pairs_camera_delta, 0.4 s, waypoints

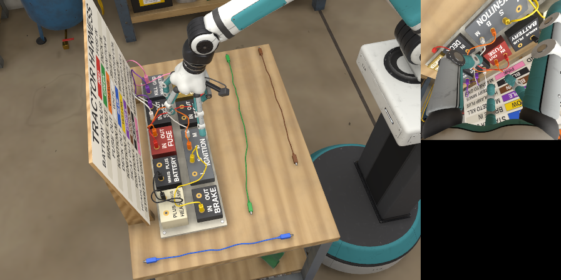R -78 -101 1226, -24 58 78, -95 1 -30, 60, tips 0 -38 147, 111 -36 131, 23 31 146, -22 31 147, -109 -35 133. Base. Camera 1171, -5 -55 -84

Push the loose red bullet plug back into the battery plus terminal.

position x=+18 y=-66 z=+76 rotation rx=-0.6 ry=-2.6 rz=+2.2 grip=-1 thumb thumb_x=+0 thumb_y=+0 thumb_z=+0 index index_x=+2 index_y=+0 index_z=-2 middle middle_x=+0 middle_y=-1 middle_z=+0 ring ring_x=+0 ring_y=+0 ring_z=+0 little little_x=-4 little_y=-1 little_z=-4 | base forward=+0 left=+0 turn_left=+0.0
